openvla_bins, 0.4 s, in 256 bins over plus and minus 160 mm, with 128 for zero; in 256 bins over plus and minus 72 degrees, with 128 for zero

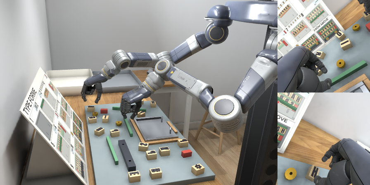R -223 34 1163, -16 93 34, -99 -15 -3, 22, tips 15 21 124, 15 72 125, 6 43 74, -10 41 66, -21 39 59. L -41 95 1010, -15 94 31, 96 7 26, 5, tips 15 -32 124, 16 -60 124, 6 -44 74, -10 -40 65, -22 -39 59. Base. Camera 518, 3 -94 -35

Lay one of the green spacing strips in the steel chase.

128 128 128 128 128 128 63 128 128 128 128 128 128 128 128 128 128 128 128 127 128 128 126 129 131 128 128 128 24 127 136 131 127 119 131 128 128 130 128 128 130 129 128 129 128 128 128
